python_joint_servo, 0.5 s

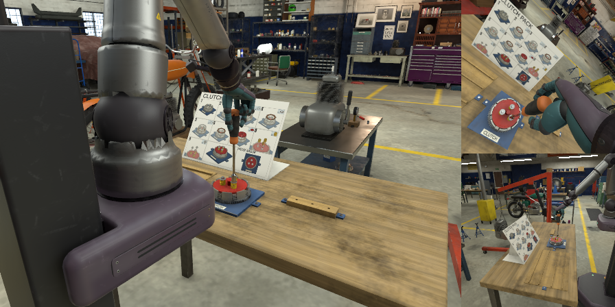R joints -35 16 -19 120 4 8 6, 494 144 248, 0 1 -100, 99 17 0, 38, tips 14 20 124, 24 73 125, 6 73 125, -10 40 66, -22 39 60. Torso joints 797. Base. Camera -222 -419 489, 73 59 -34, 63 -78 0
arm.servo_j([-0.608, 0.288, -0.328, 2.090, 0.064, 0.133, 0.097])
arm.gripper.move(0.038)
arm.move_thumb(0.014, 0.020, 0.124)
arm.move_index(0.024, 0.073, 0.125)
arm.move_middle(0.006, 0.073, 0.125)
arm.move_ring(-0.010, 0.040, 0.066)
arm.move_little(-0.022, 0.039, 0.060)
torso.move(0.797)
base.move(0.000, 0.000, 0.000)

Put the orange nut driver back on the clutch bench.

arm.servo_j([0.213, 0.343, 0.462, 2.055, 0.471, 0.194, -0.835])
arm.move_index(0.024, 0.074, 0.126)
arm.move_little(-0.021, 0.039, 0.060)
